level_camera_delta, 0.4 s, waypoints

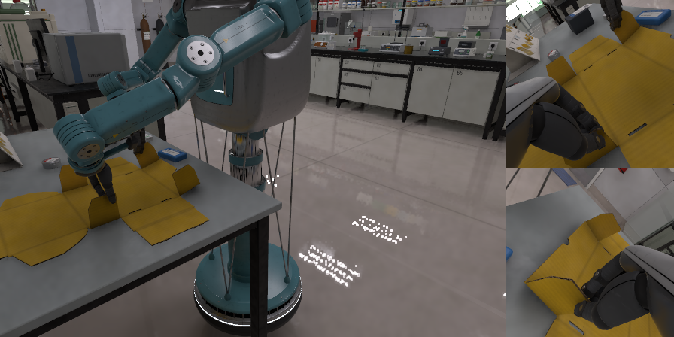R -372 375 998, -2 100 -2, 65 0 -76, 0, tips 16 39 124, 22 51 125, 5 52 124. L -342 379 693, 17 98 15, 65 0 -76, 0, tips 15 -39 124, 20 -51 125, 4 -52 124. Base. Camera 1247, 0 41 91, 100 1 0

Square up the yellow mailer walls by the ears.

R484506484523500475500t504528487i497479489m500492496 L501502500500500500501t504471486i499522489m500507496 B500500500
